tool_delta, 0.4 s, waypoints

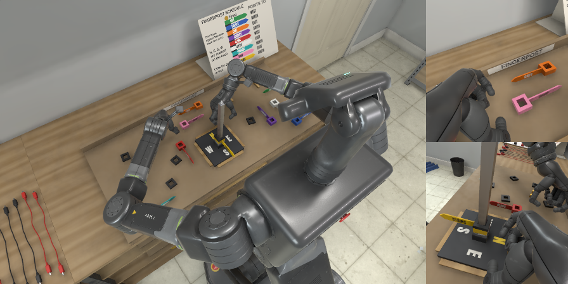R 57 912 671, 21 90 -39, -87 -1 -49, 27, tips 16 18 107, 16 75 108, 6 43 71, -10 41 61, -22 40 55. L -157 936 675, 38 90 22, 51 -1 -86, 25, tips 16 -19 107, 16 -74 108, 6 -44 74, -9 -40 66, -21 -39 60. Base. Camera 1004, 1 85 53, 100 -1 0

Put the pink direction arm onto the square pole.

R493386525493500516499t500499500i500500500m500500503r500499503l501499505 L533493547504502495500t500500500i499500500m500500500r500500499l500500500 B500500500
